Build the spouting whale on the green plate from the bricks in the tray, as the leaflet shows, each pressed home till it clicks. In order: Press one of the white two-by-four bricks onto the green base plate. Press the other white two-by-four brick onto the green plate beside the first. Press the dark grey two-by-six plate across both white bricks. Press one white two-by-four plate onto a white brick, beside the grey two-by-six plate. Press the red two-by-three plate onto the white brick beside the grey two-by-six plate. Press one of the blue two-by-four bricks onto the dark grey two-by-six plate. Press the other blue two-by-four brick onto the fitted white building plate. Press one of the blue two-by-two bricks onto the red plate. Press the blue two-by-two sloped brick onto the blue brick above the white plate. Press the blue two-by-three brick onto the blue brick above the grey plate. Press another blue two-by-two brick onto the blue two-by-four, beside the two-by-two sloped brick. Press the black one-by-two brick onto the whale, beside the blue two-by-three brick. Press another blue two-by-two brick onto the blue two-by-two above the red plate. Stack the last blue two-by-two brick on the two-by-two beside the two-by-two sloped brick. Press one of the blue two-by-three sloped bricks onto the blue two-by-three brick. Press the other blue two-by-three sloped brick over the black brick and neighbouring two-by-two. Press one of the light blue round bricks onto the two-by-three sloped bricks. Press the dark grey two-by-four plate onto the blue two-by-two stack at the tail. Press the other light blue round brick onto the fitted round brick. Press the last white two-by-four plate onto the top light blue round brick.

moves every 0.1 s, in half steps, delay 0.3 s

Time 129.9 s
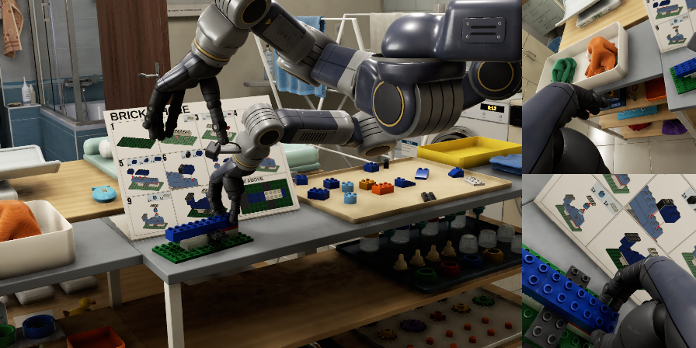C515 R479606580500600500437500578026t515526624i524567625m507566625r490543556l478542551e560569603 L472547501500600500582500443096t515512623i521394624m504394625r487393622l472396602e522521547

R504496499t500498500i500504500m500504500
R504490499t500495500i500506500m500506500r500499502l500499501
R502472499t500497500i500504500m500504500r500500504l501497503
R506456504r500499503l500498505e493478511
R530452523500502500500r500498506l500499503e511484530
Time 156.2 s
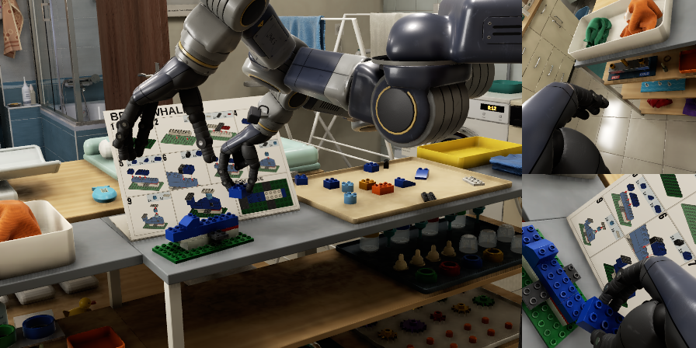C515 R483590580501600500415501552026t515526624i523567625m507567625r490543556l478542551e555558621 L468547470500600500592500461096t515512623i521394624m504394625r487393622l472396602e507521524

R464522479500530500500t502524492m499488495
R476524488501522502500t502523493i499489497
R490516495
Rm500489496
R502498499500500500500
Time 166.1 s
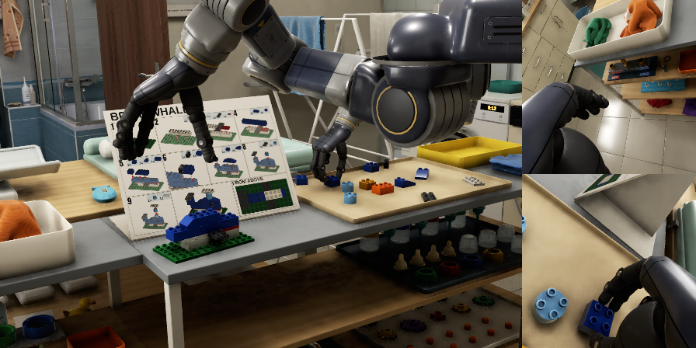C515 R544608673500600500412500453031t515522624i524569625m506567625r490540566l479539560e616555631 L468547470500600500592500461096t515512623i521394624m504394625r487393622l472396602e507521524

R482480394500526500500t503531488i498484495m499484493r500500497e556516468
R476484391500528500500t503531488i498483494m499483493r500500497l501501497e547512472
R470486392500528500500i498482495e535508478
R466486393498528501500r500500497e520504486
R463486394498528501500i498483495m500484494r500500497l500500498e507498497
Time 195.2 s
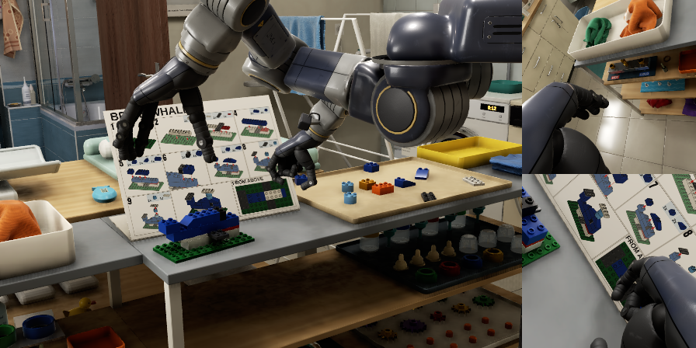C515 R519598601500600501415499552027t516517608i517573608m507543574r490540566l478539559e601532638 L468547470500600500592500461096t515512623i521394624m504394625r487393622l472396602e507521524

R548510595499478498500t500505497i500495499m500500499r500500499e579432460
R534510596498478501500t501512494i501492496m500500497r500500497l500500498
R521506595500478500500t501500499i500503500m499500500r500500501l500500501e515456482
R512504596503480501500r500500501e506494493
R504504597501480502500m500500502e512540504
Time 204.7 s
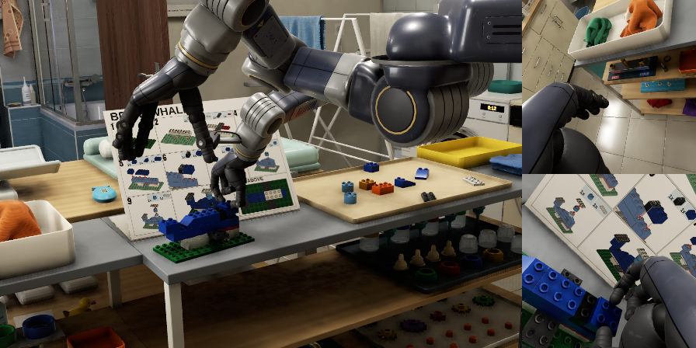C515 R480603581501600499440502580016t517525607i517567608m507545563r490542556l478542551e546539619 L468547470500600500592500461096t515512623i521394624m504394625r487393622l472396602e507521524

R502498499
R502494499
R504494499
hold
R504502499e497494499
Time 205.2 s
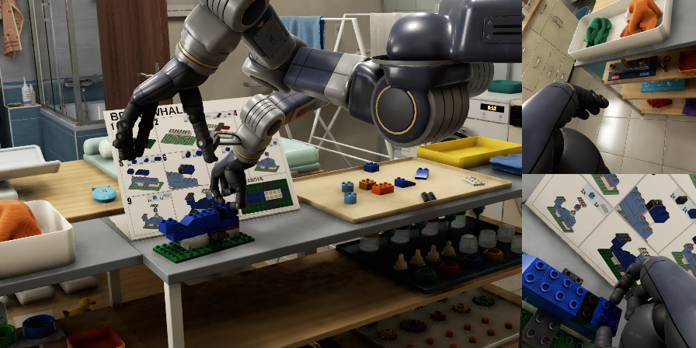C515 R480603581501600499440502580016t517525607i517567608m507545563r490542556l478542551e546539619 L468547470500600500592500461096t515512623i521394624m504394625r487393622l472396602e507521524

R502506499
hold
hold
hold
R502500499t501518491i503483491r500501500
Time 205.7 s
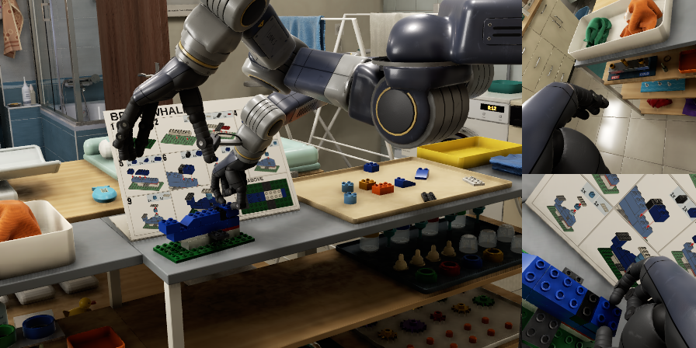C515 R481603580501600499440502580016t517525607i517567608m507545563r490542556l478542551e546538619 L468547469500600500592500461096t515512623i521394624m504394625r487393622l472396602e507521524

R503500501t501520491i503481491
R503502501t502521490i504480490
R502506499
R502516499
R501526497
R501522497
hold
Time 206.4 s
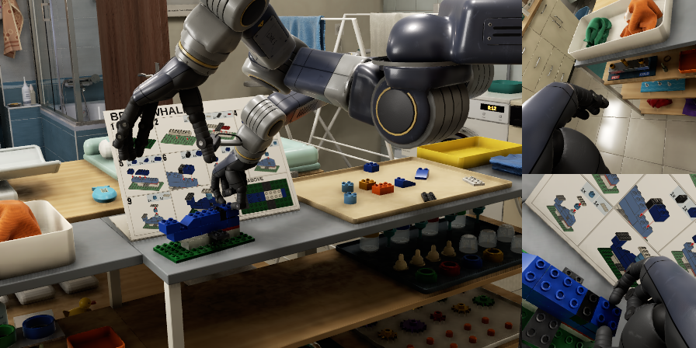C515 R481603581501600499440501580016t518525607i519567608m507545563r490543556l478542551e546539619 L468547469500600500592500461096t515512623i521394624m504394625r487393622l472396602e507521524

R501514497
R501508497
R501506497
R501506497499500498500
hold
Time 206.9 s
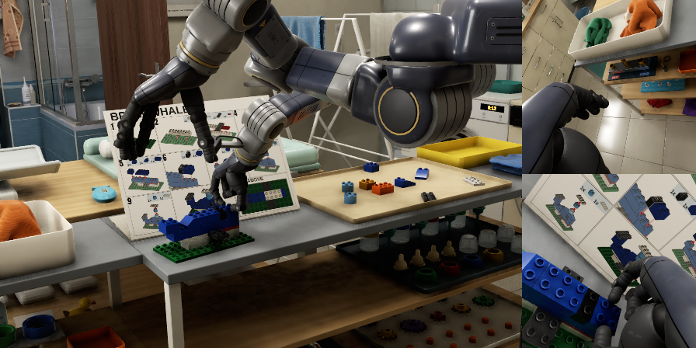C515 R481604581500600499440501580016t519525606i520567608m507545563r490543556l478542551e546539619 L468547469500600500592500461096t515512623i521394624m504394625r487393622l472396602e507521524

hold
R501504497t501516494i501485493
R501502497t500506498i500494498
R501500497t500499500i500501500
R503498497t500498500i500502500
R503496497t500496500i500504500
R501488497t500497500
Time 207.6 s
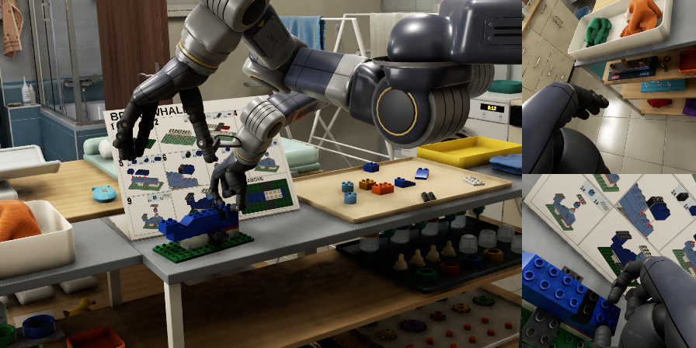C515 R480604581501600499440502580016t518525607i520567608m507545563r490543556l478542551e546539619 L468547470500600500592500461096t515512623i521394624m504394625r487393622l472396602e507521524

R502458499t499498500i499503500m500499503r500499502l500499501e501474504
R503432501501502502500t499500500i498501500m500499507r500500504l501498505e501462504
R503448501m500498507r500499504l500499503
R502480499500500500500i498500500m500499507r500497504l501498505
Rm500500505r500498504l501499504
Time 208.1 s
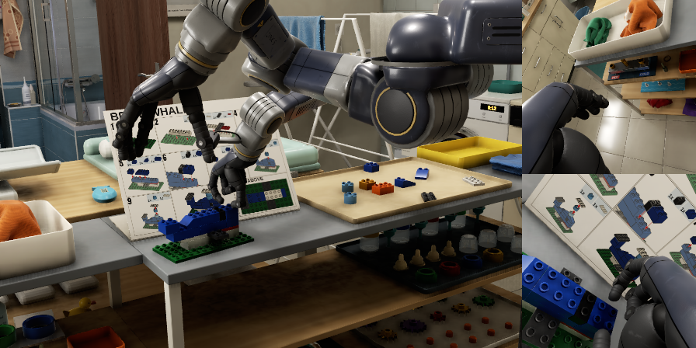C515 R480596581501600499441501581021t518522607i519571608m507544566r490542558l478541553e546534620 L468547470500600500592500461096t515512623i521394624m504394625r487393622l472396602e507521524

Rr500498504
Rr500500502l500500501
Rt500498504i500504506m499500505r500501501
Rt500490512i501514514m499502521r500501501
Rt500478516i503526516m498522542
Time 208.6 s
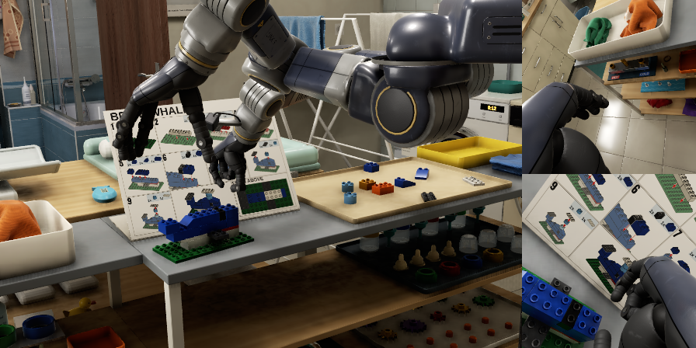C515 R480593581501600499441501581020t517522607i517571608m507544574r490540564l479539558e546533620 L468547470500600500592500461096t515512623i521394624m504394625r487393622l472396602e507521524

Rt499471512i503526510m500555545r500500502l501500501
Rt499476504i506518502m501554529
Rt498487499m502537510
Rt498495499i504504499m501518500l500500501
hold
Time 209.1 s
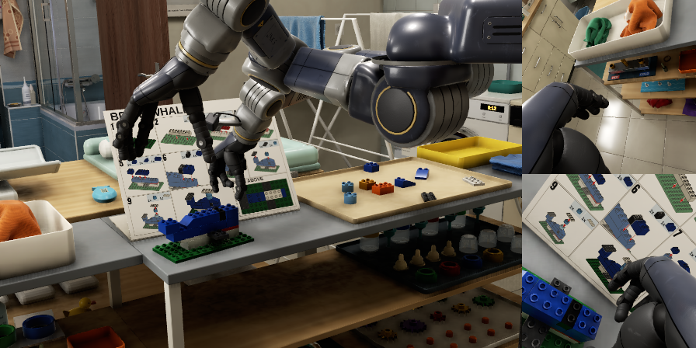C515 R480593581501600499441501581077t517496624i519601625m505577623r490541565l479539558e546533620 L468547470500600500592500461096t515512623i521394624m504394625r487393622l472396602e507521524

hold
Rm500502500
hold
R514494510500504500500t500508501i500487501m500491500
R535486525500510500500t500511501i500484501m500488500
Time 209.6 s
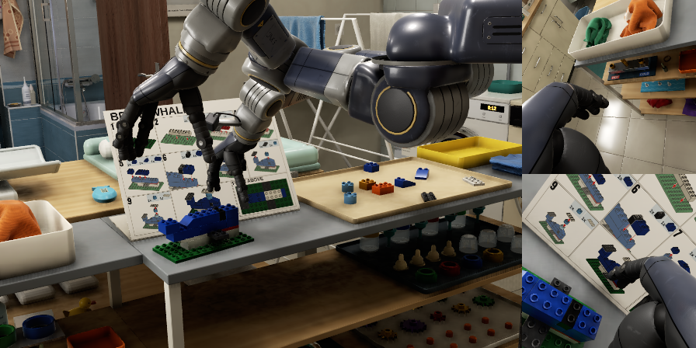C515 R480593581501600499441501581096t515488623i524606624m506606625r490541566l479539560e546533620 L468547470500600500592500461096t515512623i521394624m504394625r487393622l472396602e507521524

R557484543500516500500t500512501i500486501m500488500
R572486556500522500500t500512500i500488500m500488500e555488537
R582492565500528500500t500512500i500487500m500488500e564490540
R584498569500530500500t500513500i500489500m500488500e570502538
R582504570500528500500t500512500i500490500m500488500e577506535
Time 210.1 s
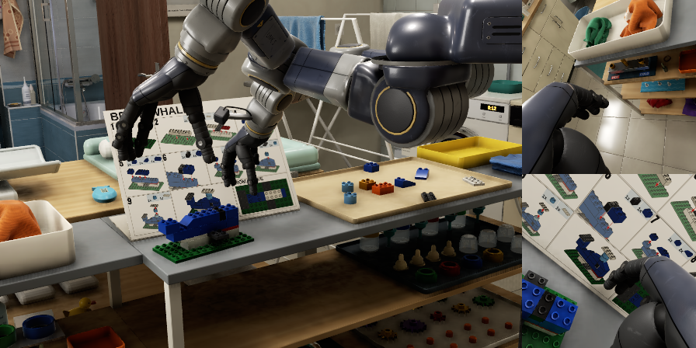C515 R493590591500600499453501588070t515503624i524586626m506590625r490541566l479539560e555532626 L468547470500600500592500461096t515512623i521394624m504394625r487393622l472396602e507521524

R578506571502528499500t500511500i500495500m500489500e578504533
R579508573501528497500t500503500i500496500m500495500e583502527
R577508574499530498500t500502500m500497500e588500523
R576508576500530500500t500499500e589498516
R574506577502528499500t501507499i499496499m500496499r500500499l500500499e589500509
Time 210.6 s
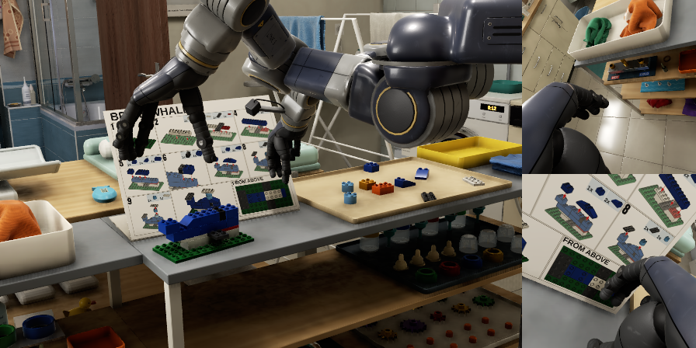C515 R513592609500600499476501597042t515518624i524575625m506575625r490541566l479539560e577532636 L468547470500600500592500461096t515512623i521394624m504394625r487393622l472396602e507521524

R572506578502528499500t500503500i500499500m500499500r500499500l501500500e587500504
R571506580500528500500t500506499i500497499m500497499r500500499e584498496
R567506582500528500500t500499500i500502500m500501500r500500501e578492492
R567508582502530499500
R565508582502530499500i500502501
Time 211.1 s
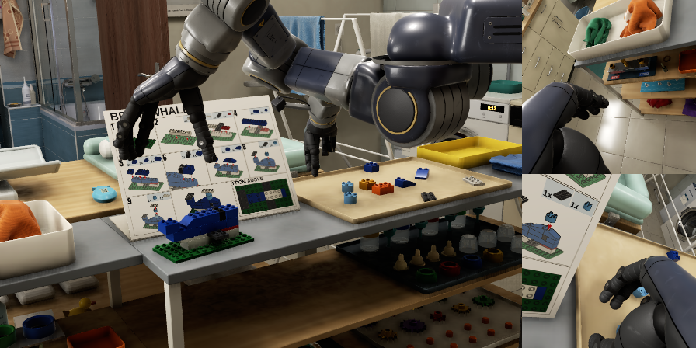C515 R533594631499600499503501600035t515521624i524572625m506572625r490540566l479539559e602532638 L468547470500600500592500461096t515512623i521394624m504394625r487393622l472396602e507521524

R564506585502528499500e556498485
R562504586502528499500e544494486
R560504586500528500500e534498487
R558506587500528500500e528504489
R557506590502530499500e517504494
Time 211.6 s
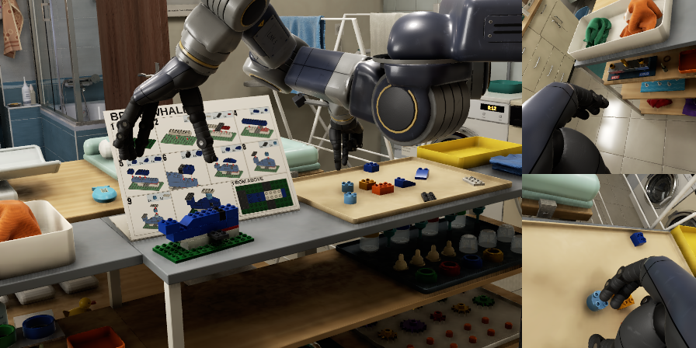C515 R551596654500600499530501595037t515520624i524573626m506573625r490540567l479539560e620531634 L468547470500600500592500461096t515512623i521394624m504394625r487393622l472396602e507521524

R555508588502530499500e507506497
R551506590502528499500e499508503
R550506592502528499500e491510504
R548506593502528499500e479510508
R547506591502528499500e470510511
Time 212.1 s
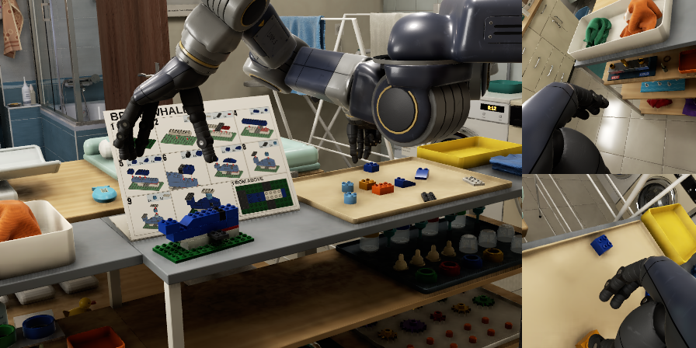C515 R566599679500600499555501584037t515520624i524573626m506573625r490540567l479539560e625533632 L468547470500600500592500461096t515512623i521394624m504394625r487393622l472396602e507521524

R542506589502528499500e462514512
R536510580503526501500e452518516
R528514564503520501500e456516512
R517512541502512499500
R507506514
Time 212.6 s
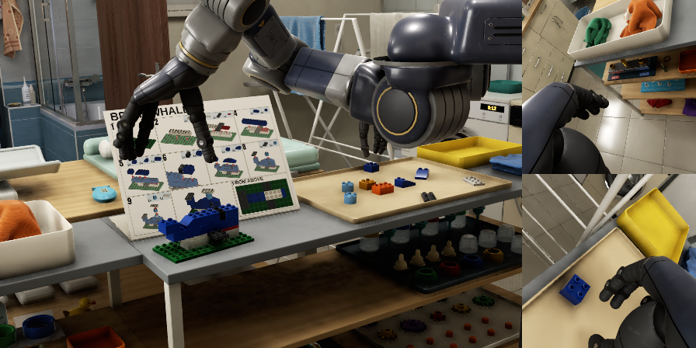C515 R579602706500600499576501565038t515520624i524573626m506573625r490540567l479539560e616536635 L468547470500600500592500461096t515512623i521394624m504394625r487393622l472396602e507521524

hold
hold
hold
hold
hold
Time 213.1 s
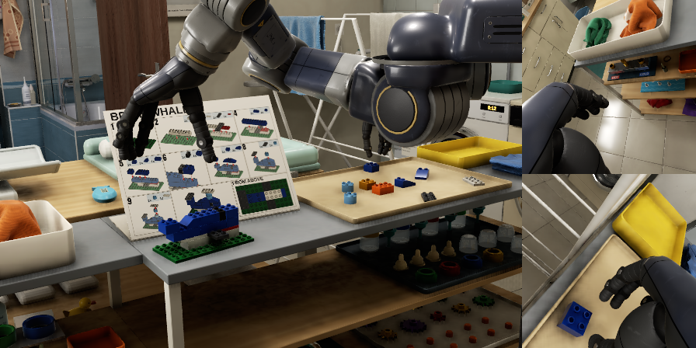C515 R580603710500600500578500563038t515520624i524573626m506573625r490540567l479539560e612538636 L468547470500600500592500461096t515512623i521394624m504394625r487393622l472396602e507521524

R499496498
hold
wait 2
R492516507
R483534517
R485540512501502502500
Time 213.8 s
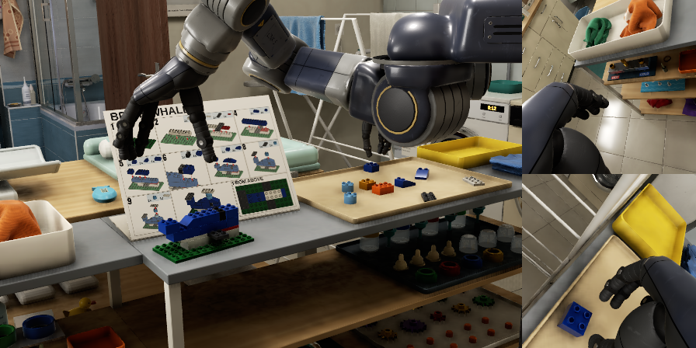C515 R580603710500600500578500563038t515520624i524573626m506573625r490540567l479539560e612537636 L468547470500600500592500461096t515512623i521394624m504394625r487393622l472396602e507521524

R495536504
R501526497502500499500
R503514497
R503504497
hold
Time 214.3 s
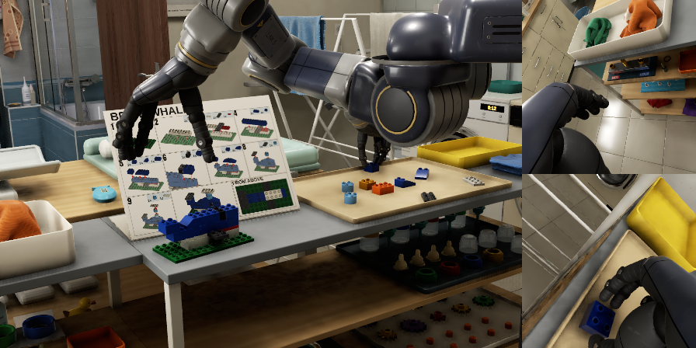C515 R578613713500600500578500562038t515520624i524573626m506573625r490540567l479539560e606543636 L468547470500600500592500461096t515512623i521394624m504394625r487393622l472396602e507521524

hold
Rt500504501i500494500m500496501
R501498497500498500500
R501494497t500505500i500494500m500495500
R501488497500502500500t500506500i500495500m500494500
R501464497t500507499i500496499m500496499r500500499
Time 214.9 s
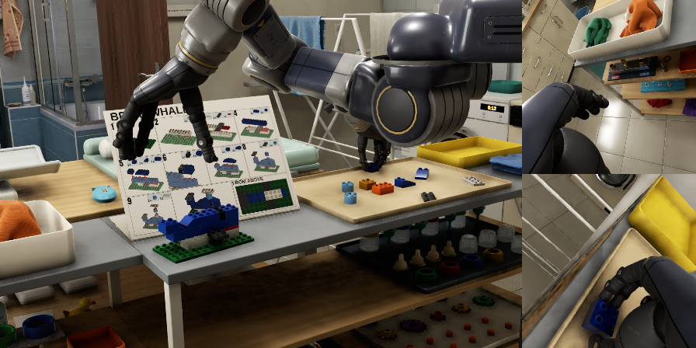C515 R578614713500600500578500563031t515523625i524568626m506570626r490540567l479539560e606544636 L468547470500600500592500461096t515512623i521394624m504394625r487393622l472396602e507521524

R499444492500500500500t502520494i499490497m500491496r500500497l500500498e513466500
R487440464501494502500t503532488i498485495m499486494e530462500
R471452434500490500500t503529490i498486496m499488495r500500497l500500497e537466495
R460468415500484500500t502526491r500500497
R452482407500478500500r500500497l501500497
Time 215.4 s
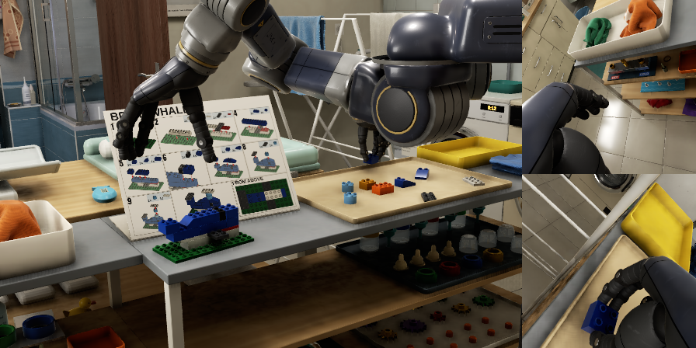C515 R576604710500600500577500563026t515526624i524567626m506567625r490540564l479539558e610538636 L468547470500600500592500461096t515512623i521394624m504394625r487393622l472396602e507521524

R449488404498476501500t502524492i498487496m500489496r500500497e522488496
R447488404498476501500t502522493i498488496m500490496r500500497l501501498
R447490404500476500500l500500498
R445488405500476500500t502521494i498489497r500501497l500500498e494494502
R445490405498474501500l500500498e482492504
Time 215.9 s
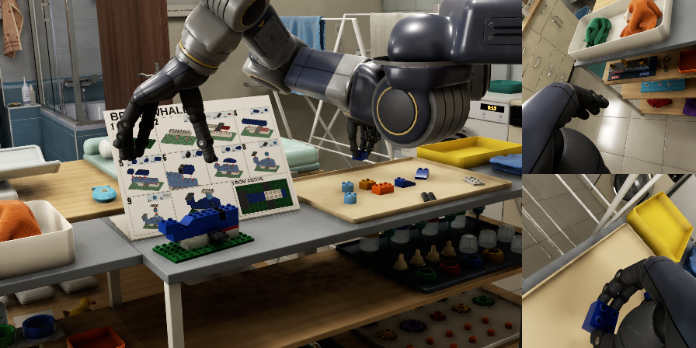C515 R563599686500600500564500577026t515526624i524567626m506567625r490540560l479540554e618533634 L468547470500600500592500461096t515512623i521394624m504394625r487393622l472396602e507521524

R444490408498474501500t502522493i499488496e477496507
R442490408498476501500e466502511
R440488409500476500500r499501499l500501499e452500509
R440488409500476500500t502524492e450498510
R441488411498476501500t502525492i498487497m500489496e443502508
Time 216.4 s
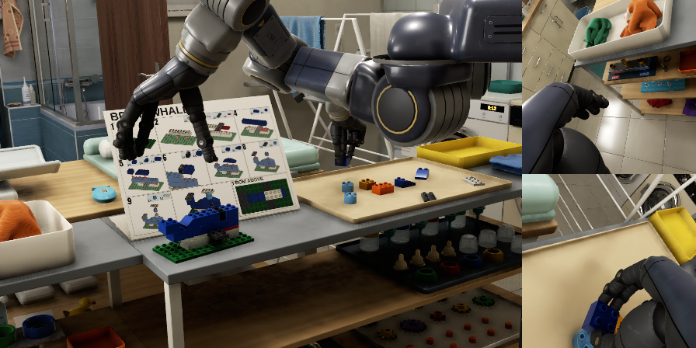C515 R548596661499600500544500590026t515526624i524566625m506567625r490541557l479540552e614532636 L468547470500600500592500461096t515512623i521394624m504394625r487393622l472396602e507521524

R439490412497476499500t502526491i498487496r500501499l500501499e434504507
R437490412500476500500e427496506
R435490413500476500500r500501499e415474500
R436490415500476500500t503524492e412466494
R434488416500476500500e410458487
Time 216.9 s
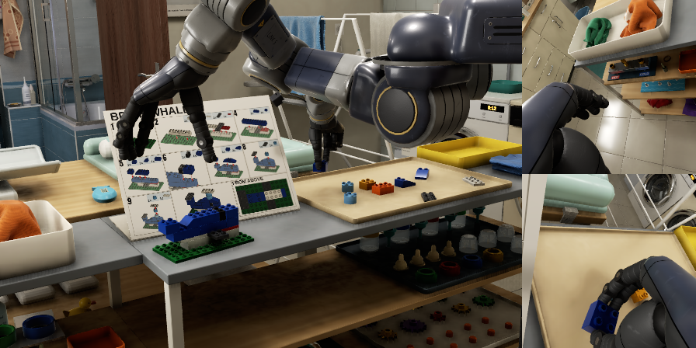C515 R531594638500600500523500597026t515526624i524566625m506567625r490542556l478541551e597532638 L468547470500600500592500461096t515512623i521394624m504394625r487393622l472396602e507521524

R434488416498476501500e409470479
R430488417498476501500e409490474
R431490419500476500500e412504471
R431490419500476500500e417502467
R431490419500476500500e422500463
